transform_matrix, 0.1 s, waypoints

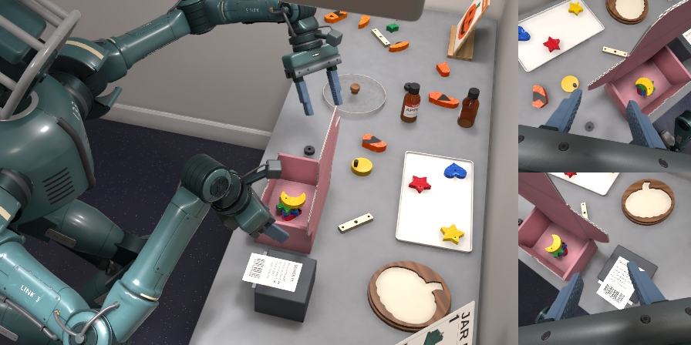R 543 -60 184, 42 39 -82, 68 -73 0, 62. L 570 284 186, 39 -42 -82, -72 -69 0, 62. Base. Camera 720 -854 1127, -17 68 -71, 97 25 1
right matrix: 0.596 0.684 0.421 0.543 0.561 -0.729 0.392 -0.060 0.575 0.003 -0.818 0.184; gripper: 0.062
left matrix: 0.566 -0.724 0.394 0.570 -0.593 -0.690 -0.416 0.284 0.573 0.002 -0.819 0.186; gripper: 0.062
base: 0.000 0.000 0.000

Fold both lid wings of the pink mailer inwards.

right matrix: 0.590 0.686 0.426 0.572 0.558 -0.728 0.400 -0.034 0.584 0.002 -0.812 0.184
left matrix: 0.572 -0.716 0.399 0.580 -0.589 -0.698 -0.408 0.291 0.571 -0.001 -0.821 0.188
